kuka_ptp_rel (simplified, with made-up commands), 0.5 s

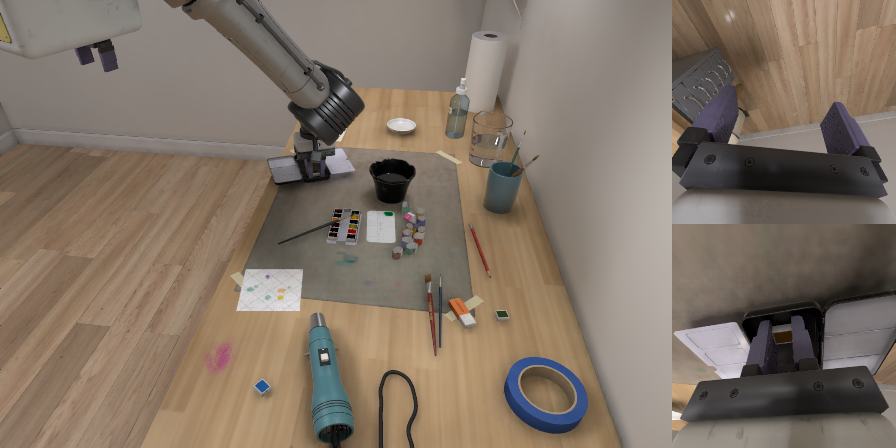R joints 34 23 -67 70 43 -71 -4, 481 -160 17, 0 0 -100, -75 66 0, 19. L joints -10 56 0 114 55 -94 20, 347 458 223, 0 0 -100, 0 100 0, 94. Torso joints 578. Base. Camera -358 -766 635, 67 43 -61, 54 -84 0

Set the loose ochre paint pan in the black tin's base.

R: PTP_REL {A1 -0.08, A2 -0.35, A3 -0.05, A4 -0.86, A5 -0.02, A6 0.47, A7 -0.37}
R: GRIP(29.3)
